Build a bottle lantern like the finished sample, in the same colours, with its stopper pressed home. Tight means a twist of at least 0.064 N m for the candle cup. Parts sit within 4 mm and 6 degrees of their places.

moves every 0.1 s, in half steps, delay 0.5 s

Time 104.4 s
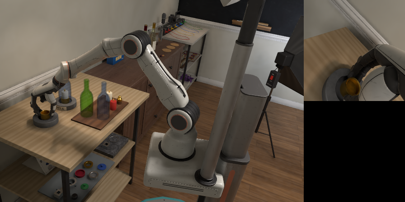C530 R379704547500600499401500516040t520532677i534593678m509594678r486561580l469559572e494586511

Rt505515497m499492497
hold
hold
Rt503507499i500496499m500496499
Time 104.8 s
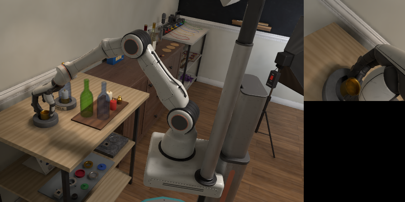C530 R379704547500600499407500536040t520532676i534593678m509594678r486561580l469559572e494585508

Rt499500500i500499500m501500500
Rt499499500i500501500m501501500
Rt500498500i500502500m501502500
R502500496t501498500i500503500m500502500
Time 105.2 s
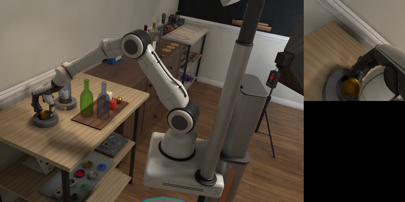C530 R379704547500600500407500537040t520533676i534593678m508594678r486561580l469559572e494585507

R502500498t501497500i500503500m500502500
Rt501494500i500511500m500509500r500500504l501498504
Rt501497500m500510500r500498505l500498505
Rt502500500m500506500r500497510l501497508
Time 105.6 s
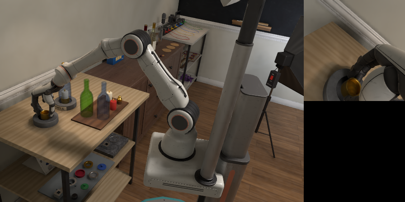C530 R379704546500600500407500537043t518531677i534593678m509596678r486561580l469559572e494585507

Rm500501500l501498506
R490496495r500500505l500500504
R467492487m500499500r500500503l500500502
R451494484r500500503l501500503
